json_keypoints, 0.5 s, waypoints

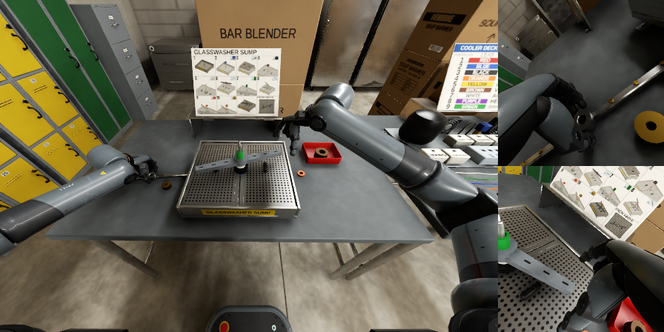R 622 -130 185, -7 19 -98, 95 33 -1, 71, tips 17 -13 122, 29 105 123, 6 44 75, -13 40 67. L 609 423 21, 1 0 -100, -100 -8 -1, 42, tips 17 -17 123, 26 -76 124, 6 -76 125, -13 -40 67. Base. Head 0 45. Camera 132 0 554, 71 0 -71, 0 -100 0
{"right": {"points": [631.3, -153.2, 303.0, 579.5, -145.2, 185.9, 665.2, -115.6, 185.1], "thumb": [16.8, -12.6, 121.9], "index": [29.0, 105.4, 123.4], "middle": [5.6, 43.8, 74.8], "ring": [-13.1, 40.2, 66.6]}, "left": {"points": [607.5, 423.1, 141.3, 577.9, 420.4, 20.9, 640.0, 425.7, 21.7], "thumb": [16.7, -17.5, 123.3], "index": [26.2, -76.3, 124.2], "middle": [5.6, -76.4, 124.5], "ring": [-13.1, -40.2, 66.7]}, "base": [0.0, 0.0, 0.000], "head": [0.000, 0.785]}

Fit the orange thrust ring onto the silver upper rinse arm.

{"right": {"points": [631.2, -153.4, 302.9, 579.3, -145.4, 185.9, 665.2, -115.8, 185.1], "thumb": [17.0, -12.7, 121.7], "index": [29.2, 105.4, 123.3], "middle": [5.6, 43.8, 74.9], "ring": [-13.2, 40.4, 66.4]}, "left": {"points": [607.7, 423.3, 139.5, 583.6, 421.1, 19.2, 635.1, 425.5, 19.9], "thumb": [16.7, -23.5, 123.3], "index": [26.2, -72.3, 124.3], "middle": [5.6, -70.4, 124.5], "ring": [-13.3, -40.2, 66.8]}, "head": [0.002, 0.784]}
